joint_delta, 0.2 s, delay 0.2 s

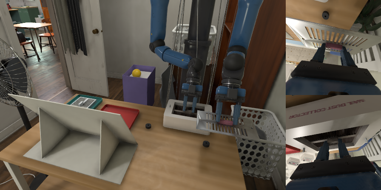R joints -50 -10 101 -29 -69 56, 400 8 76, 59 -1 -81, 0 100 0, 32. L joints -11 -1 106 -7 -69 12, 550 148 153, 59 0 -81, -1 100 0, 49. Torso joints 768. Base. Camera 1150 4 562, -83 -25 -49, -29 96 0

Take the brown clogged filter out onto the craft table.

R500498513502491495468 L500499501500500500490 B500500500
